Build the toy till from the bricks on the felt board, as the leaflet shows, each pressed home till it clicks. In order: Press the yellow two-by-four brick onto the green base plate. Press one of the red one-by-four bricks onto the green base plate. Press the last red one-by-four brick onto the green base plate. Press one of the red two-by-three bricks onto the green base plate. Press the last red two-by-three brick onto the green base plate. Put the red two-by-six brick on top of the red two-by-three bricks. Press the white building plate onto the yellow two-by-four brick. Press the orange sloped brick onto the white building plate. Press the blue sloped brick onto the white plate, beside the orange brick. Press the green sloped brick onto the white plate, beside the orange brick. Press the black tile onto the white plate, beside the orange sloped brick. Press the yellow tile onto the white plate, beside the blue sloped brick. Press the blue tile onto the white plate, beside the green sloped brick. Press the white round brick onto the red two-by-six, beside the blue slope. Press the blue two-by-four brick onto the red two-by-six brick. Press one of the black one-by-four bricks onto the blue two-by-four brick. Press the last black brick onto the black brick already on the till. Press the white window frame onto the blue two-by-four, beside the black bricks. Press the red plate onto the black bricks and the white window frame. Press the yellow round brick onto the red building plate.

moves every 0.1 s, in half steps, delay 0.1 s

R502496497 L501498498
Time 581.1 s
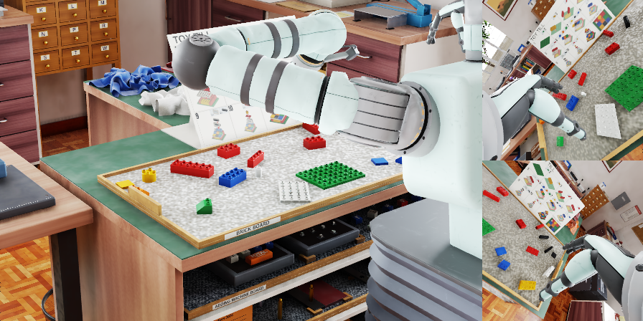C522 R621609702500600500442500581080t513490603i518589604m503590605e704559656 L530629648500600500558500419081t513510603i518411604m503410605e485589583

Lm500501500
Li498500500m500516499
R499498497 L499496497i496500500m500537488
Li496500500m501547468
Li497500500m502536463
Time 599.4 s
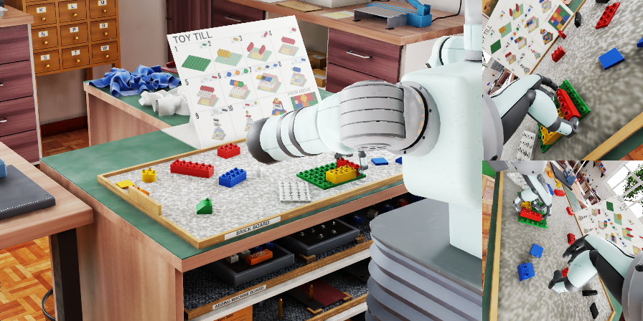C522 R600657702499600500401499516018t513518590i514561592m505537563e695615689 L566674675498600499558500419039t513493599i513422601m505462552e517636616

L499502497497500498500t499493499i501515500m500500501
L499504497494500499500t500485497i502524497
L501508498t500479496i502529496
L501512498
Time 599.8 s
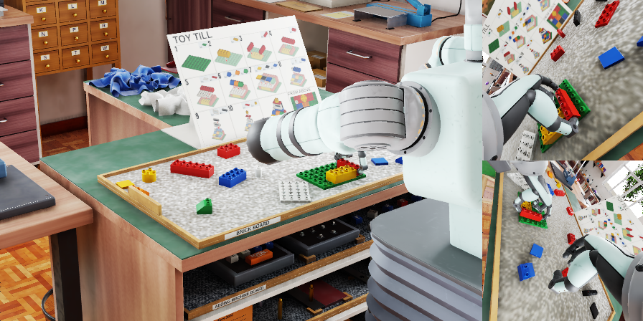C522 R600657702499600500401499516018t513518590i514561592m505537563e695615689 L566674675498600496558498419038t513493599i513423601m505462553e517636616

L500516496t501479496
L498520496
R498498499 L498520496t502479495i503527496m500500499
L498518496
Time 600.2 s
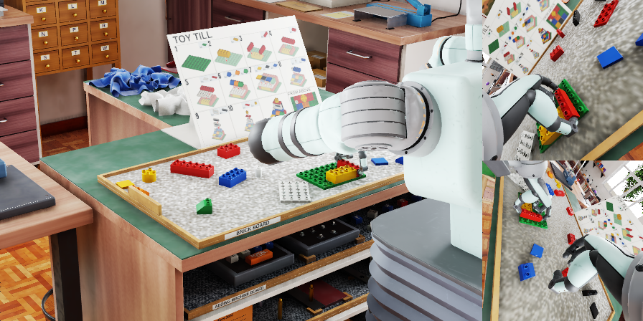C522 R600657702499600500401499516018t513518590i514561592m505537563e695615689 L566675675498600498558499418037t513492599i512423600m505462553e517637616

L497512498
L497506498
L497504498
hold
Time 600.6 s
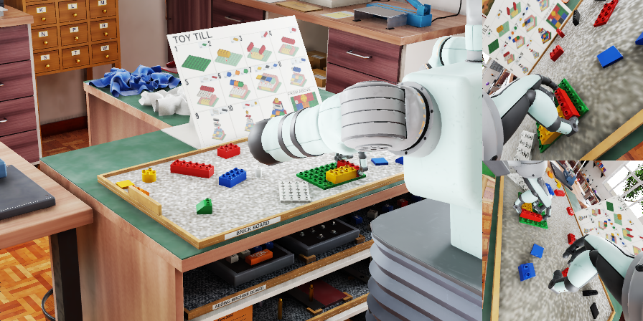C522 R600658702499600500401499516018t513518590i514561592m505537563e695615689 L566675675498600497558499418037t514492599i513423600m505462552e517637616

hold
L497502498494498491500
L496500500491498485500
L497506498494500487500
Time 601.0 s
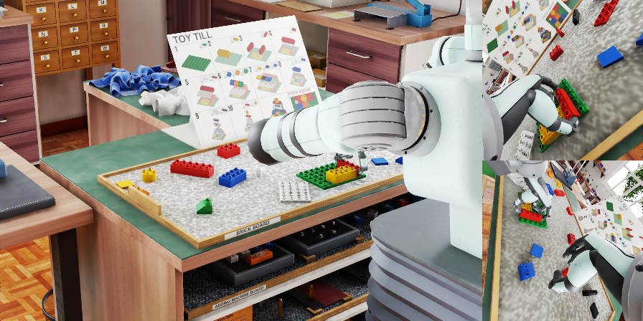C522 R600657702499600500401499516018t513518590i514561592m505537563e695615689 L566674675501600495558495419037t514492600i513423600m505462552e516637616

L498512499
L498518499
L499522497
hold
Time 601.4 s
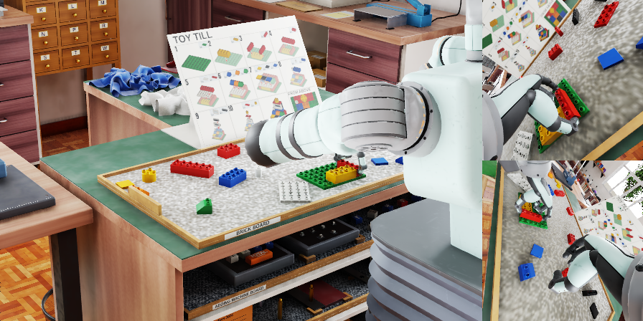C522 R600657702499600500401499516018t513518590i514561592m505537563e695615689 L566675675504600496558494418037t514492600i513423599m505462552e516637615

hold
L498514496
L498510496
L499508497
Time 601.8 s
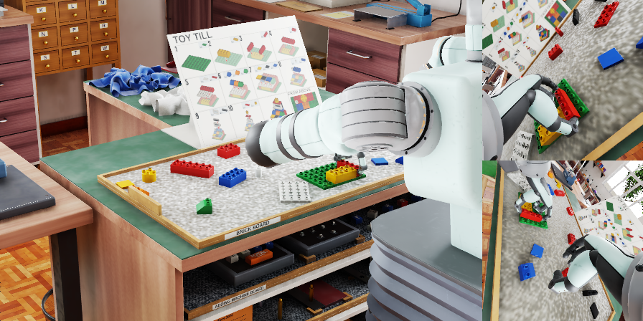C522 R600657702499600500401499516018t513518590i514561592m505537563e695615689 L566675675504600496558494418038t514493599i513424599m505462552e516637615

hold
hold
L499504497497500498500t500488498i501513500
L499498497500500500500t500500499i500501500
Lt500501501i500499501
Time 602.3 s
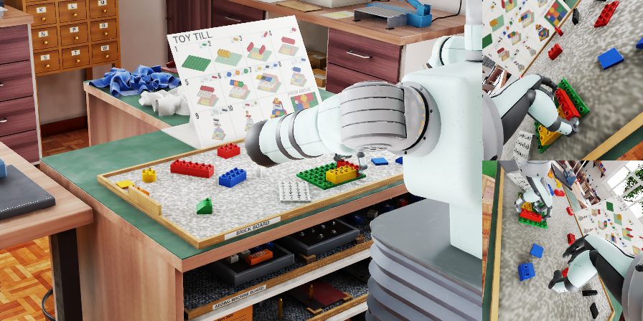C522 R600657702499600500401499516018t513518590i514561592m505537563e695615689 L566675675504600495558494418038t514493599i513423599m505462552e516637615

L499498497t500501503i500499503
L500496496t501501504i500497504
Lt500500504i500499505
L499498497t500507503i500490503m500501504
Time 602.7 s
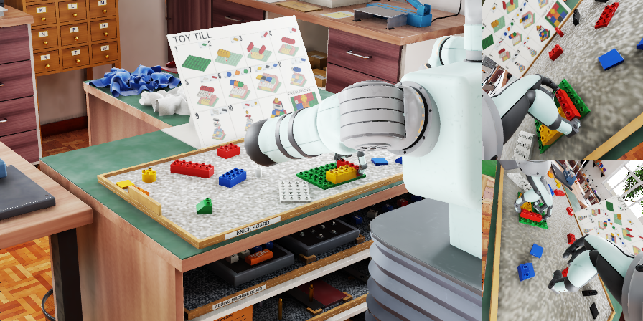C522 R600657702499600500401499516018t513518590i514561592m505537563e695615689 L566674675504600496558494418041t514496602i513423601m505462552e516637615

L499496497t501512501i501490501m500502506
L498492499t500511500i501492499m500502506
L498482499t499507499i501498499m500500505
L499474497m500499504
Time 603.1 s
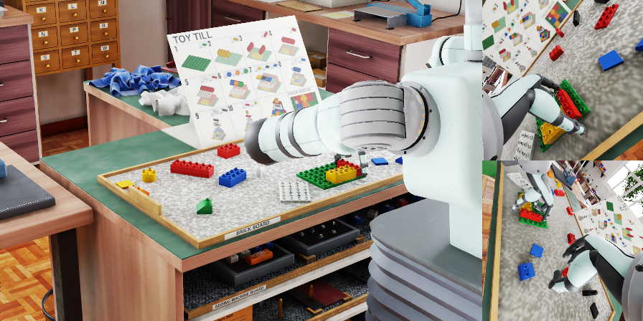C522 R600657702499600500401499516018t513518590i514561592m505537563e695615689 L566673675504600495558494418056t514506605i513412604m505464558e516636616

L500474496i500500501m500499503
L500484496i499500501
Lm500500501
Lt500501500
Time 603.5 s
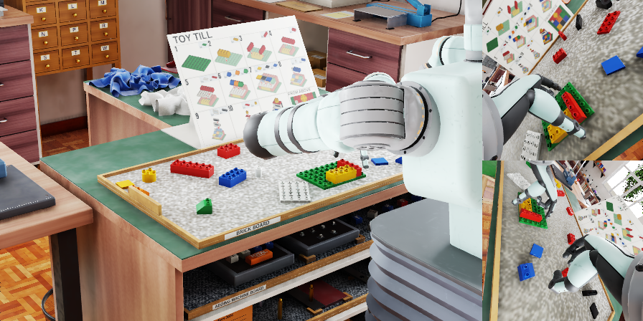C522 R600657702499600500401499516018t513518590i514561592m505537563e695615689 L566669675504600495558494419059t513509604i513411604m505463562e515633617

hold
Lt500498501i500503501
Lt500493501i500507499
Lt500490497i500512492
L499496497t499488491i500511489
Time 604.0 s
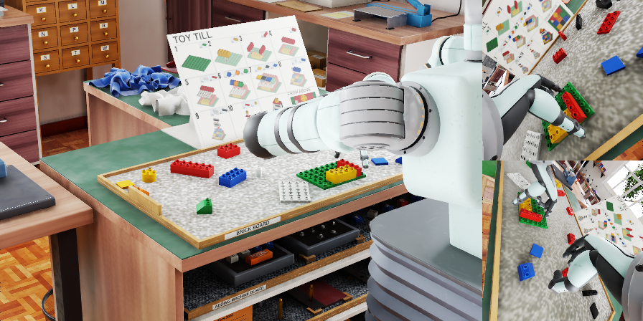C522 R600657702499600500401499516018t513518590i514561592m505537563e695615689 L566669675504600495558493419051t513505605i513419605m505463562e515633617

Lt499489487i500509487
Lt500492490i500503494
Lt500496494i500502497
Lt500499500i500502500
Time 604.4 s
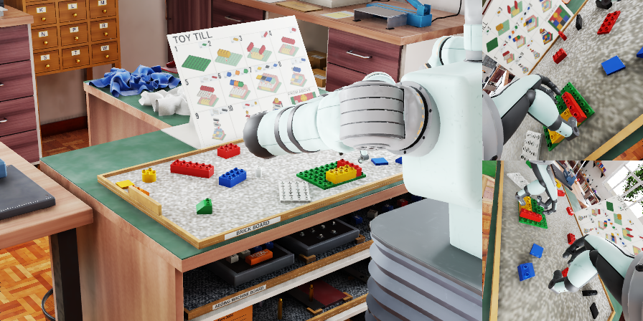C522 R600657702499600500401499516018t513518590i514561592m505537563e695615689 L566669675504600495558493419032t513492593i513430592m505463562e515633617

Lt500495500i501506498m500500498
Lt500499499i500499500m500500501
Li500499500m500500501
Lm500500501
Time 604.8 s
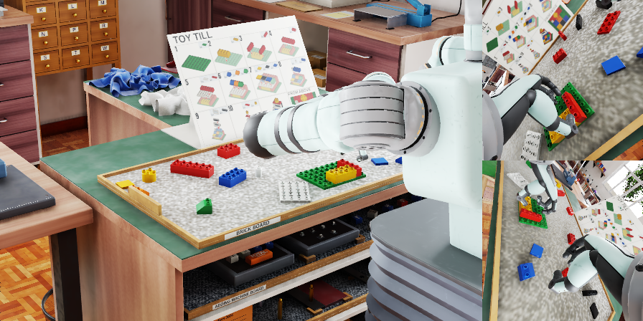C522 R600657702499600500401499516018t513518590i514561592m505537563e695615689 L566669675504600495558493419028t513489592i513434591m505463561e515633617

hold
hold
L487504518512500507500
L476510535519500514500
L484510523514500511500
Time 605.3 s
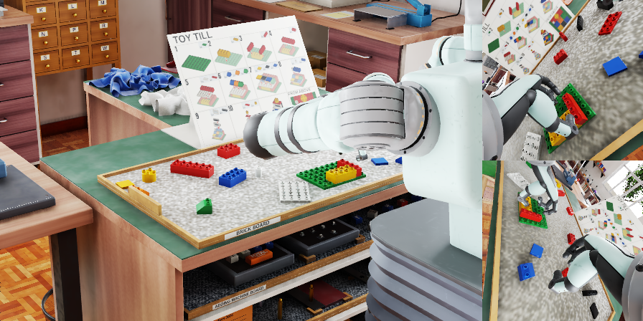C522 R600657702499600500401499516018t513518590i514561592m505537563e695615689 L564669677502600498558498418030t513490591i513432592m505463562e515634616

L494508506
L498512499
L499516497
L500522496
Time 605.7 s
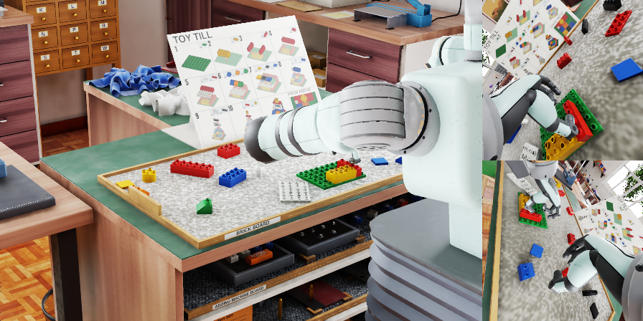C522 R600657702499600500401499516018t513518590i514561592m505537563e695615689 L562672681497600505558505418029t512490591i513432592m505463562e516636616

L499526497
L497526498
L497522498t502503501
L497506498t502504501
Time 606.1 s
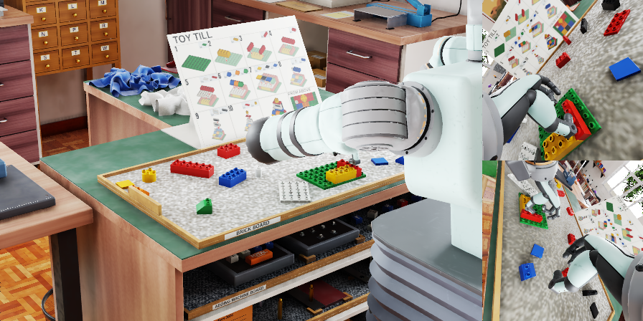C522 R600657702499600500401499516018t513518590i514561592m505537563e695615689 L563672680498600504558504418027t512487590i513432592m505463562e516636616

L497490498t502505501
L499486497
Lt501502500
L501492494t500499500
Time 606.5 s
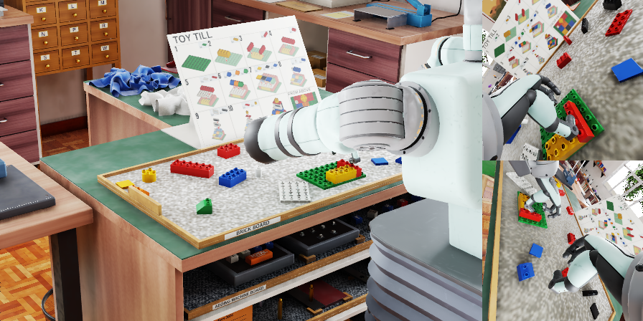C522 R599658703499600500401499516018t513518590i514561592m505537563e695615689 L562671681498600504558505418032t513492591i513432592m505463562e516636616

hold
hold
L498494499
L496488500t500499500
